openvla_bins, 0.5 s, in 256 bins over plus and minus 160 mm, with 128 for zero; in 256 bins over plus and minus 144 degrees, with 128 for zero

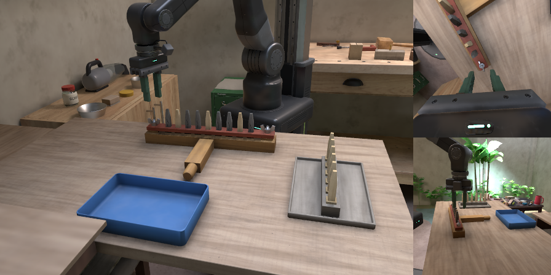R -162 -127 1060, 4 91 41, -61 35 -71, 36. Base. Camera 469, -4 -91 -41

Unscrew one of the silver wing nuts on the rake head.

127 144 139 128 128 128 83 128 128 128
